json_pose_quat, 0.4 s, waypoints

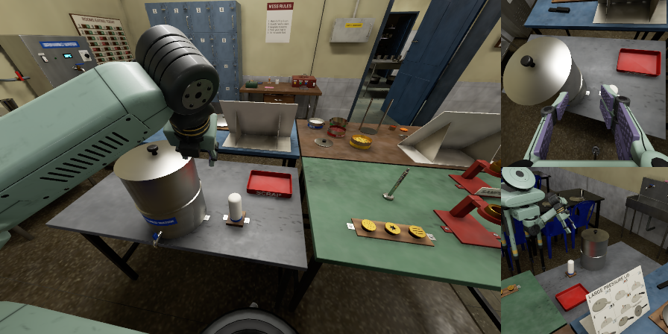R 599 124 376, 55 19 -82, 7 -98 -18, 54. Base. Camera 243 -1 608, 79 -1 -61, -2 -100 0
{"arm": {"position": [0.599, 0.124, 0.376], "rotation": [0.098, -0.953, -0.006, -0.287], "gripper": 0.054}, "base": [0.000, 0.000, 0.000]}

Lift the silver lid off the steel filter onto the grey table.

{"arm": {"position": [0.644, 0.236, 0.376], "rotation": [0.128, -0.885, -0.194, -0.403]}}
